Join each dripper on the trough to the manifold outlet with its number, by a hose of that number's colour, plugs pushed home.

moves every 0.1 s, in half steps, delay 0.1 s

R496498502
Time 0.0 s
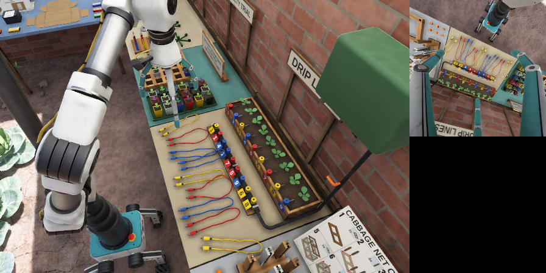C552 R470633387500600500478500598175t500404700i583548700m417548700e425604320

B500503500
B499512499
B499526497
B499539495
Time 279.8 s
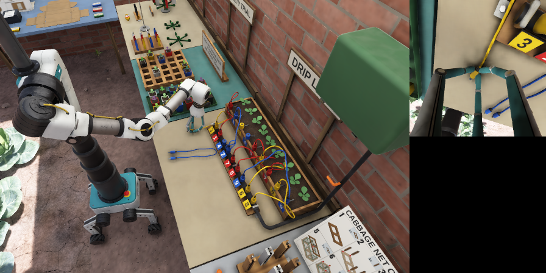C552 R476786484481598496521500402010t500486699i507505698m491507698e423710424

Rt500518493i484484491m512487494
Rt500520492i482483490m515486493
Rt500521492i481482489m515485492
Rt500520492i482481489
hold
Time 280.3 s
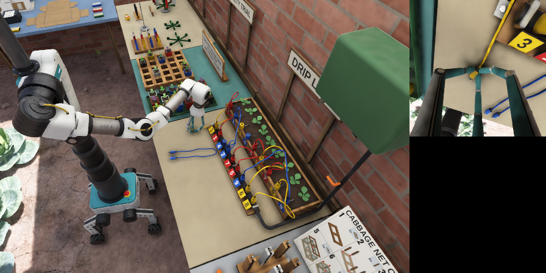C552 R476786484481598496521500402009t500486699i507505698m492506697e423710424

R496494502
R496484500m513485493
R498464498502500496500
R504442496503498492500t500515496i487491494m511492496
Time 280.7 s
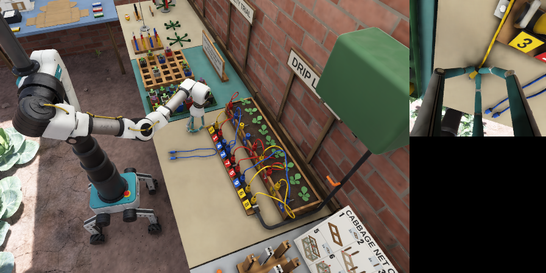C552 R476786484481598496521500402008t500485698i506504698m493505697e423710423

R511424489506494483500
R518412482511492475500m511492495e503524435
R525406473514490464500e502530417
R529404469518488458500
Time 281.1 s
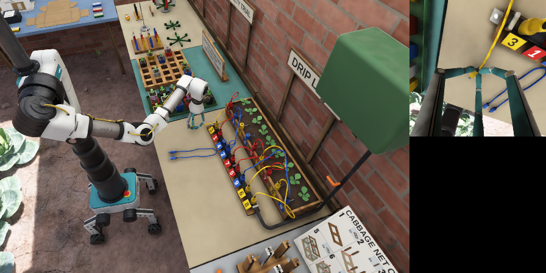C552 R479775483490600500523502403008t500486699i506506698m494507697e423714414

R531402467520486456500
R531404467519486454500
R531404467521486454500
R531406467521486454500
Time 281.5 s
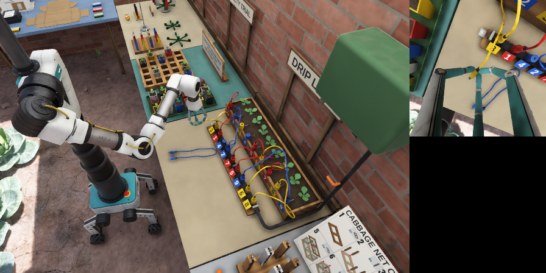C552 R486760478514599511531506405008t500486699i506506698m495507697e422719400

R533406466521486454500e495512412
R535408468519486454500e495508414
R541416470519486454500e493506416
R549428473519486454500t500515494i485489492m510490495e488506419
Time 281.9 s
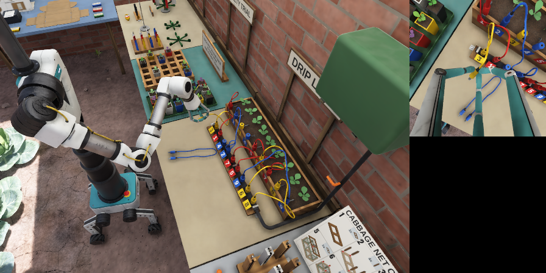C552 R493746474536590523540508409008t500486699i506506698m495507697e422721387

R564448477521486454500t500518494i483487491m512489494e482508423
R579466482521486452500t500519493i481486490m515487493e478510428
R591478485521486452500t500520493i479485489m516486492
R597488486521486452500
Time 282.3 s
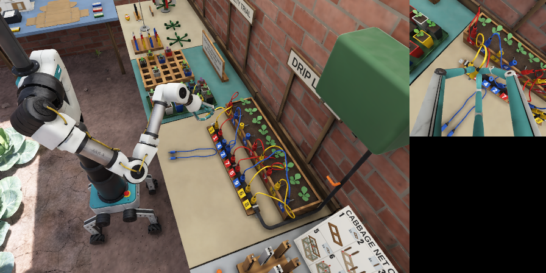C552 R504737471554576536548507413007t500486699i505506698m495507697e419722376

R599492488521486452500i480485489
R599494490521486452500
R597500490521486452500e477512470
R596506492521486452500e478512482
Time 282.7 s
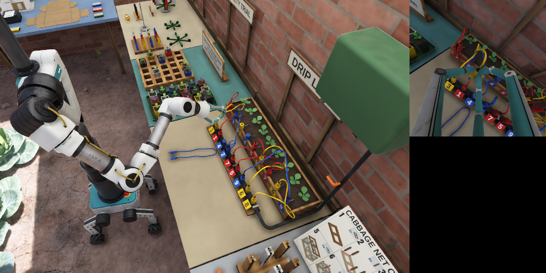C552 R521735470567556548556504417007t500486699i505506698m495507697e415724370

R586522497521486452500e474520499
R577536502521486452500e472526521
R559550508520488458500e472530537
R545560509516490464500
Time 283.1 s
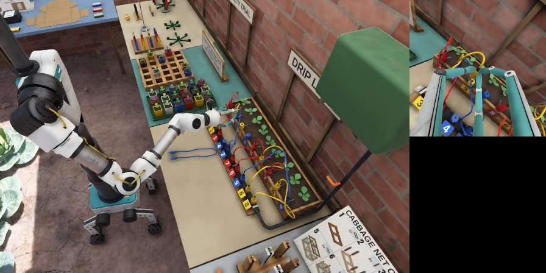C552 R535737470574533558562498422007t500486699i505506698m495507697e412727371

R527564509511494475500t500517494i484487491m511488494
R517564506t500514495i488489493m508490496
R515552505
R518538502
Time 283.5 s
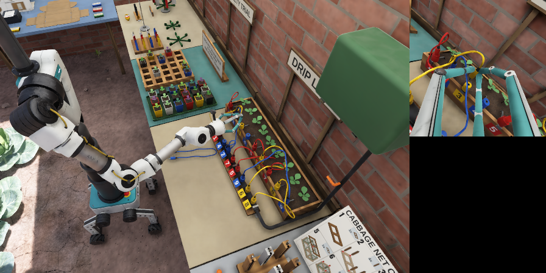C552 R540746472575520563565495424007t500486699i505506698m495507697e408731378

R520524502
R518512502
R512504503
hold
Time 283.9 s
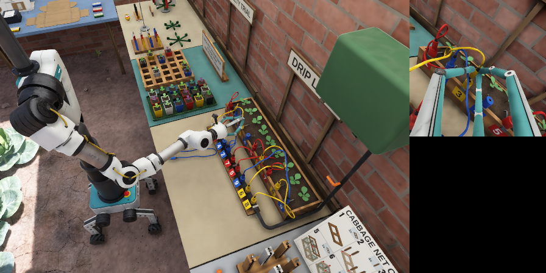C552 R544750472576519563564495424007t500486699i505506698m495507697e410730381

hold
hold
hold
R496498500496498496500
R496502500489496495500
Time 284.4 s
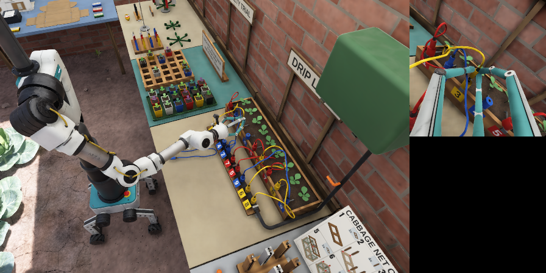C552 R544751472576519563564494424007t500486699i505506698m495507697e411729381

R496508500487496493500
R498512500489496493500
R498514500
R498510502
